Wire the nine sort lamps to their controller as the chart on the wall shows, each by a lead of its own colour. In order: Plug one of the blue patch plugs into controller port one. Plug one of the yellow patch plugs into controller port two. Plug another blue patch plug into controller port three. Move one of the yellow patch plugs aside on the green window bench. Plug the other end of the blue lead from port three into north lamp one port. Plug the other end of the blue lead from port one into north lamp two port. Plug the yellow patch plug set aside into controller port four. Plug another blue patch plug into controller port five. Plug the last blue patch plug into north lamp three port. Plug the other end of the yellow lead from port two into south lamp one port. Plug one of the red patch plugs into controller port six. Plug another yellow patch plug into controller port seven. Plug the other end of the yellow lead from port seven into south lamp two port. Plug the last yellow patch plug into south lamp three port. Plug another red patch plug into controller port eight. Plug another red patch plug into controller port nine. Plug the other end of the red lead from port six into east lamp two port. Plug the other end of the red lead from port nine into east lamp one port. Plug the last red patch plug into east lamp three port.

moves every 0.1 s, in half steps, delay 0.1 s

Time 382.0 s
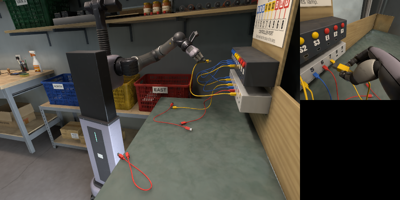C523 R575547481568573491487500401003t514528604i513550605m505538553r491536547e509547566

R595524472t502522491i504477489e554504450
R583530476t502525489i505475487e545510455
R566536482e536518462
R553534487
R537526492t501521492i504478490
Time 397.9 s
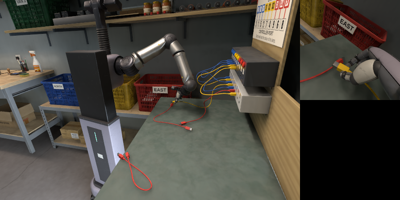C523 R534617513461591513514491599004t514527604i513550605m506537554r491535549e527521521

hold
R498494501499504503500r500501499
R500490500501510506500e501502502
R502480499502524511500e500498500
R503472498503534517500e499494494
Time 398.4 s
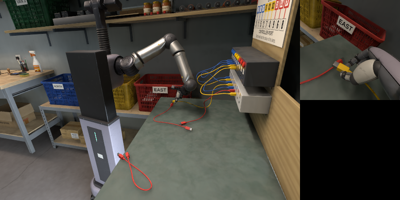C523 R534615513459590516519491598004t514527604i513550605m506537553r491536547e527521522

R504464500503546521500e496488493
R504458500504554523500e492484495
R504454500504560526500
R506454499502560527500
R505452497501560530500
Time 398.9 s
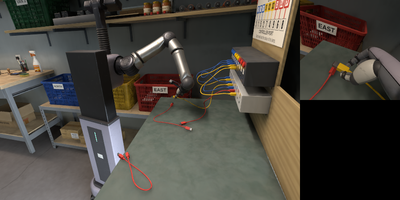C523 R535607514454582535556496583004t514527604i513550605m506537553r491536547e525517521

R503452498498560529500t502511497m500501499
R504450500498560529500
R504450500496560528500e474472531
R504450500496560528500t501512496i502488496e471472538
R503450498494560529500t501511497i502490497e468474544
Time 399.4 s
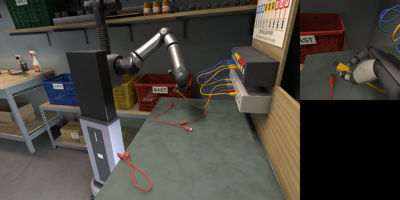C523 R537596514457573553585512551004t515527604i513550605m506538552r491536547e520511526

R502448496493560527500t501512496i502488496e466474548
R505448492491560528500t501511497i501489496
R505450485490560527500t501510497i501489496
R506454478488560526500
R506454471485560523500t501513496i502486495
